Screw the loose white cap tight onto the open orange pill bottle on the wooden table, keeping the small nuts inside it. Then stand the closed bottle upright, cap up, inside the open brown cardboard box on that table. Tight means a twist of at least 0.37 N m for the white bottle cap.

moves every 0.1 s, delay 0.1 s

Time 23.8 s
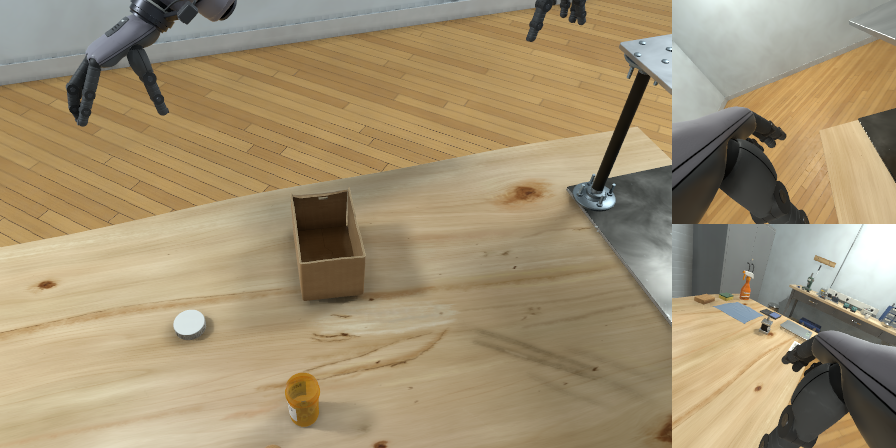C547 R417639440497594467411483459096t515488623i526605624m505606625r484606622l460602603e422601546 L595639503509599486416500445096t515512623i526395624m505394625r484394622l460398603e564607577

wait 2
Rr501490501l500498501
Rr504458494l505476507
Rr505437467l511447495
Rr504449447l512440467
Rr501478457l507462453
Rr500496479l502489466
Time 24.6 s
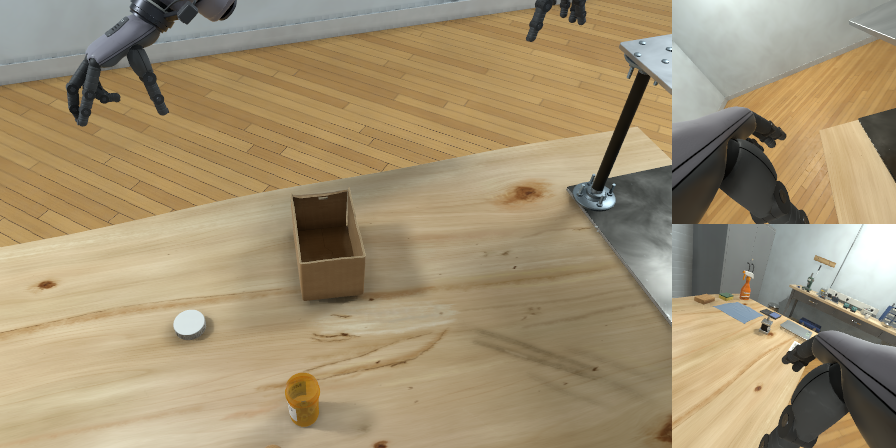C547 R417639440497594467411483459096t515488623i526605624m505606625r489543591l471548598e422601546 L595639503509599486416500445096t515512623i526395624m505394625r484394622l460398603e564607577

Rr500499493l499501485
Rr500500495l500501494
hold
Lr501511501l500502501
Lr504542494l505524507
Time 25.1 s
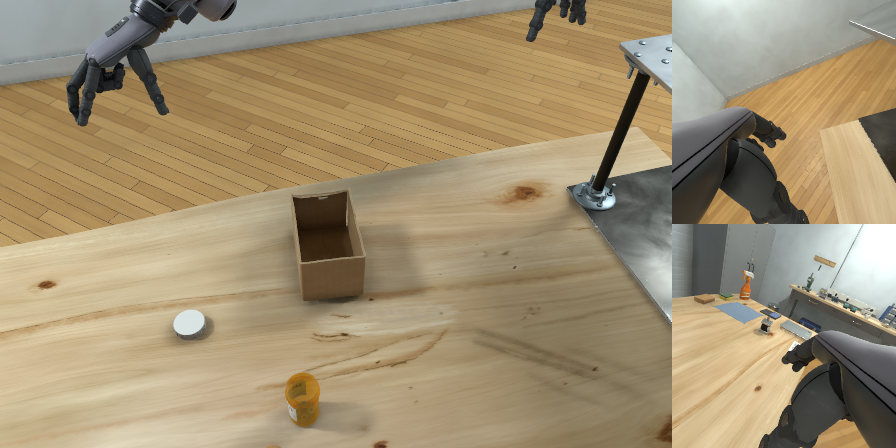C547 R417639440497594467411483459096t515488623i526605624m505606625r489540567l473538560e422601546 L595639503509599486416500445096t515512623i526395624m505394625r484394622l460398603e564607577

Lr505563467l511553495
Lr503551448l512560467
Lr501522457l507538454
Lr500504479l502511466
Lr500501493l499499485
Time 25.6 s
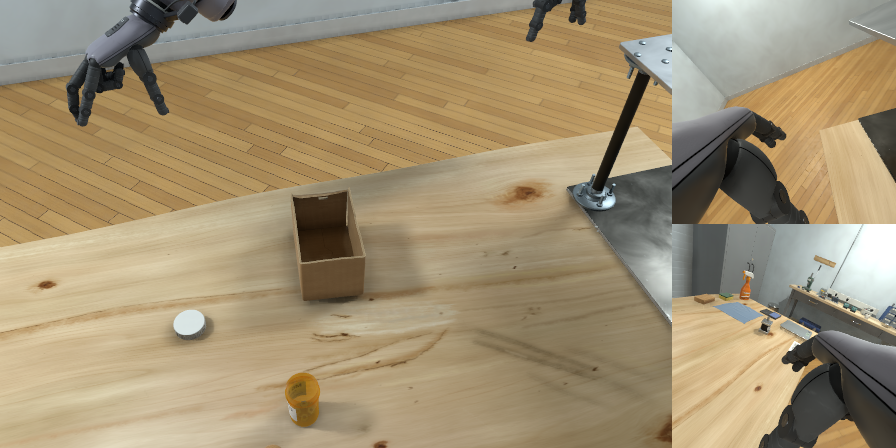C547 R417639440497594467411483459096t515488623i526605624m505606625r489540566l473538560e422601546 L595639503509599486416500445096t515512623i526395624m505394625r489460575l473463577e564607577

Lr500500495l500499493
B503496497
B511486491
B521473483
B527464477
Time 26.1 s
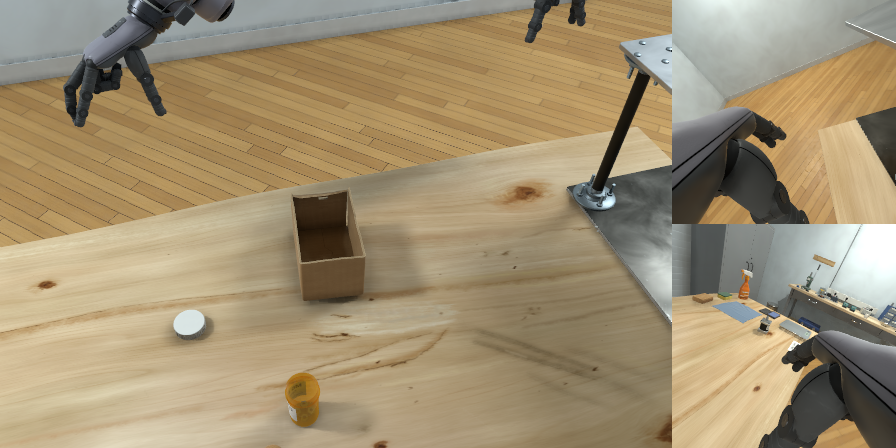C547 R414639439496595468410483460096t515488623i526605624m505606625r489540566l473538560e420601544 L594639501509599486416500446096t515512623i526395624m505394625r489460567l473462559e562607575

B528461475
B525467479
B517478486
B507491494
hold
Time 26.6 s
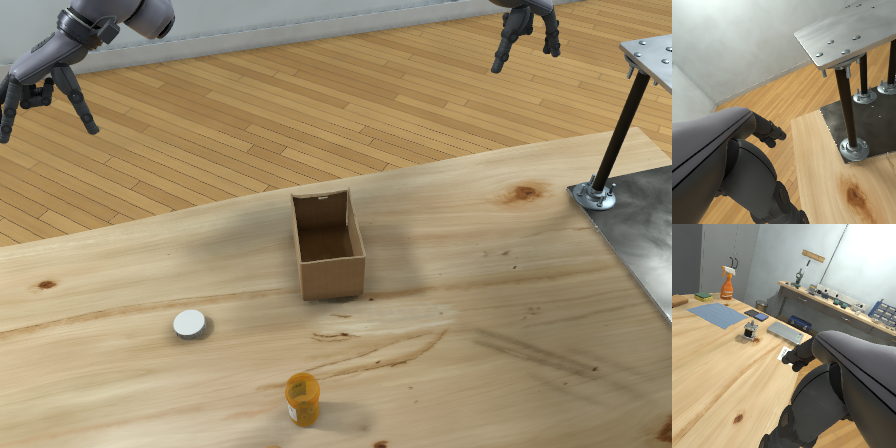C547 R391639428494594468407482467096t515488623i526605624m505606625r489540566l473538560e406601534 L575639476508599485412500453096t515512623i526395624m505394625r489460566l473462559e550607553

hold
hold
hold
hold
hold
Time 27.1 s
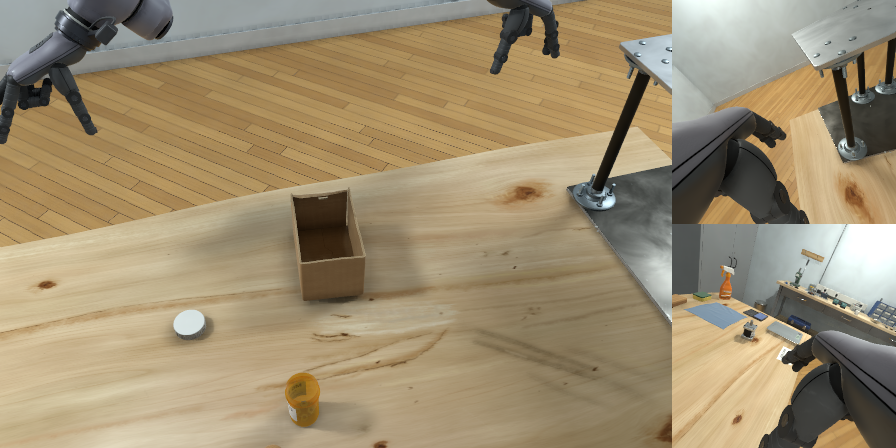C547 R392639429494594468407483467096t515488623i526605624m505606625r489540566l473538560e406601534 L576639476508599485412500453096t515512623i526395624m505394625r489460566l473462559e551607553

hold
R503500498501497500500t500502501i500498501m500498500
R507499495503493500500t500505501i499495501m500494500
R513497489505486500500t500508501i499492501m500491500
R518496484507479500500t500510501i499491500m500490500
R523493481507473501500t500510500i499490500m500490500
